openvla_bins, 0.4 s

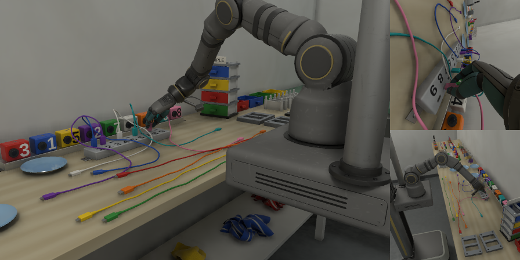R -142 -15 1113, -45 71 54, -69 11 -72, 3, tips 12 29 104, 13 51 105, 6 37 53. Base. Camera 326, 0 -96 -26

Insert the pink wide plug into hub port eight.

126 129 130 125 129 130 0 128 128 128 128 128 128 128 128 128 128 128 128
